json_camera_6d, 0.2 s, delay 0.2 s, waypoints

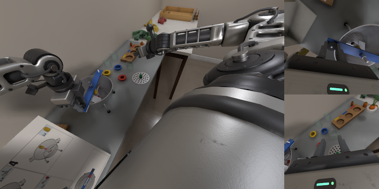R -19 -242 598, -51 -15 85, 78 -50 39, 40. L -256 46 434, 0 62 79, -10 -78 62, 27. Base. Head -46 52. Camera 513, 0 -61 -79
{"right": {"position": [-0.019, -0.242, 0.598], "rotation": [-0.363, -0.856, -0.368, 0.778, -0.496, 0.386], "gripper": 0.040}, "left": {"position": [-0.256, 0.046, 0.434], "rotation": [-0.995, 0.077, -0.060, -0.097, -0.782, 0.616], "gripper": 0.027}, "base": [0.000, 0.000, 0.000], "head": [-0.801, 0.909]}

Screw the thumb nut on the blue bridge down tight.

{"right": {"position": [-0.019, -0.242, 0.598], "rotation": [-0.363, -0.856, -0.368, 0.778, -0.496, 0.386], "gripper": 0.040}, "left": {"position": [-0.256, 0.046, 0.433], "rotation": [-0.668, -0.585, 0.460, 0.745, -0.525, 0.412], "gripper": 0.018}, "base": [0.000, 0.000, 0.001], "head": [-0.799, 0.908]}
